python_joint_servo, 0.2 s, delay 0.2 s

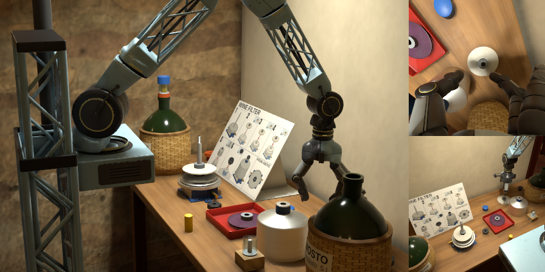R joints 21 38 10 111 -10 32 25, 661 -144 136, 0 1 -100, 86 -51 0, 56, tips 0 -41 176, 30 122 160, 0 38 178, -30 123 159. Torso joints 491. Camera -205 -1573 774, 32 91 -27, 94 -34 0
arm.servo_j([0.373, 0.661, 0.166, 1.930, -0.167, 0.566, 0.440])
arm.gripper.move(0.056)
arm.move_thumb(0.000, -0.041, 0.176)
arm.move_index(0.030, 0.122, 0.160)
arm.move_middle(0.000, 0.038, 0.178)
arm.move_ring(-0.030, 0.123, 0.159)
torso.move(0.491)

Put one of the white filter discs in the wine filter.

arm.servo_j([0.365, 0.752, 0.133, 1.870, -0.155, 0.526, 0.478])
arm.move_index(0.030, 0.124, 0.157)
arm.move_ring(-0.030, 0.125, 0.157)
